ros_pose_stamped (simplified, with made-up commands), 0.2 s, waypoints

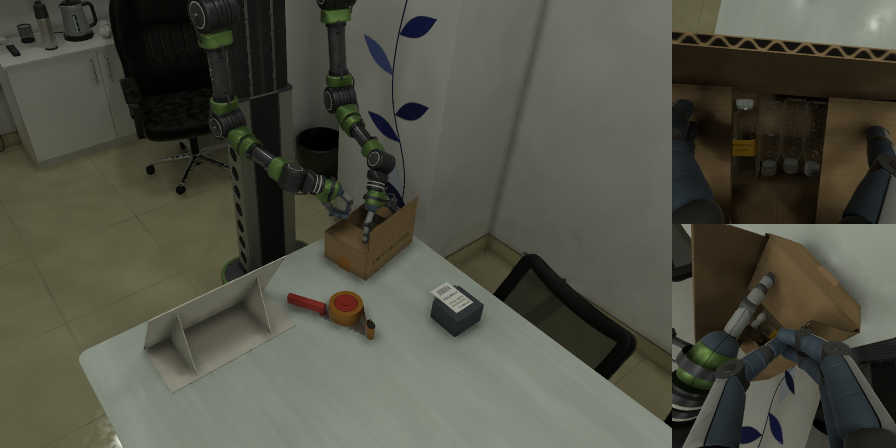R 499 2 957, 21 47 -86, -42 -75 -51, 0, tips 0 -6 145, 12 1 144, -12 4 146. L 560 121 880, 32 12 -94, 27 -96 -3, 126, tips 0 96 132, 12 -94 134, -12 -95 133. Base. Camera 1751 -889 2131, -65 44 -62, 55 84 2
right_pose: {position: {x: 0.4995, y: 0.0015, z: 0.9565}, orientation: {x: -0.934, y: 0.236, z: -0.043, w: 0.264}}
right_gripper: {position: 0.0000}
right_thumb: {thumb_x: 0.0000, thumb_y: -0.0057, thumb_z: 0.1453}
right_index: {index_x: 0.0115, index_y: 0.0015, index_z: 0.1441}
right_middle: {middle_x: -0.0115, middle_y: 0.0039, middle_z: 0.1463}
left_pose: {position: {x: 0.5596, y: 0.1210, z: 0.8795}, orientation: {x: -0.976, y: -0.134, z: -0.169, w: 0.040}}
left_gripper: {position: 0.1261}
left_thumb: {thumb_x: 0.0000, thumb_y: 0.0958, thumb_z: 0.1319}
left_index: {index_x: 0.0115, index_y: -0.0944, index_z: 0.1338}
left_middle: {middle_x: -0.0115, middle_y: -0.0952, middle_z: 0.1332}
base: {forward: 0.0000, left: 0.0000, turn_left: 0.000}

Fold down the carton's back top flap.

right_pose: {position: {x: 0.5284, y: 0.0113, z: 0.9147}, orientation: {x: -0.934, y: 0.238, z: -0.042, w: 0.263}}
right_thumb: {thumb_x: 0.0000, thumb_y: -0.0022, thumb_z: 0.1440}
right_index: {index_x: 0.0115, index_y: 0.0059, index_z: 0.1458}
right_middle: {middle_x: -0.0115, middle_y: 0.0023, middle_z: 0.1456}
left_pose: {position: {x: 0.5679, y: 0.1302, z: 0.9793}, orientation: {x: -0.976, y: -0.135, z: -0.167, w: 0.037}}
left_thumb: {thumb_x: 0.0000, thumb_y: 0.0764, thumb_z: 0.1451}
left_index: {index_x: 0.0115, index_y: -0.0758, index_z: 0.1460}
left_middle: {middle_x: -0.0115, middle_y: -0.0762, middle_z: 0.1457}
base: {forward: -0.0005, left: -0.0001, turn_left: 0.001}
